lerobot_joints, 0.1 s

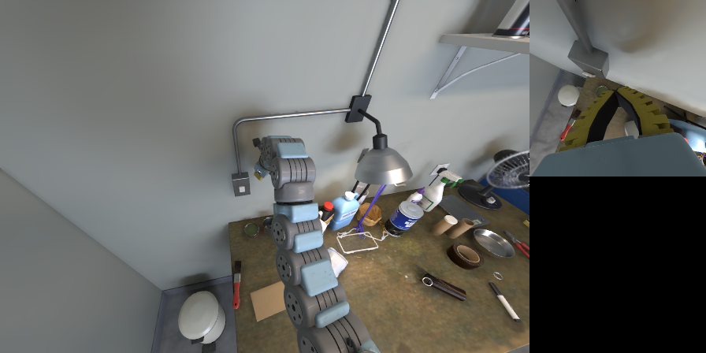R joints 61 24 -36 13 -12 -35 -39, 823 -109 398, 48 12 -87, 56 -80 20, 0. Torso joints 503. Base. Camera 302 -17 879, 72 -15 -68, -20 -98 0
{"j1.pos": 61.4, "j2.pos": 24.4, "j3.pos": -35.9, "j4.pos": 13.0, "j5.pos": -12.2, "j6.pos": -35.2, "j7.pos": -39.1, "grip.pos": 0, "t1.pos": 503.3, "forward.pos": 0.0, "left.pos": 0.0, "turn_left.pos": 0.0}

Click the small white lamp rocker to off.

{"j1.pos": 56.4, "j2.pos": 20.8, "j3.pos": -36.2, "j4.pos": 16.2, "j5.pos": -23.1, "j6.pos": -36.0, "j7.pos": -43.4, "grip.pos": 0, "t1.pos": 503.8, "forward.pos": 0.0, "left.pos": 0.0, "turn_left.pos": 0.0}
